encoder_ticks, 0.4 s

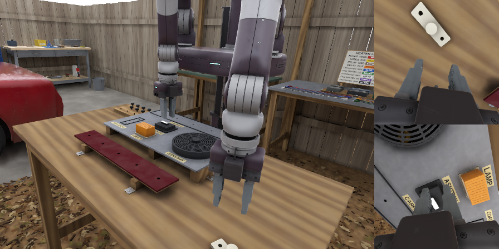R joints -35 31 39 120 -3 -11 -38, 247 -57 129, -1 1 -100, 97 -25 -1, 23. L joints 24 56 25 72 0 27 -3, 470 374 98, -1 0 -100, 37 -93 0, 46. Torso joints 897. Base. Camera 838 573 413, -70 -63 -35, -68 73 5
1653,2404,2495,3417,2010,1924,1618,23,2324,2689,2330,2864,2051,2360,2017,46,897,0,0,2048

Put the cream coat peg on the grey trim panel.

1954,2380,2537,3458,2048,1865,1475,23,2351,2861,2244,2679,2052,2451,1919,46,897,0,0,2048
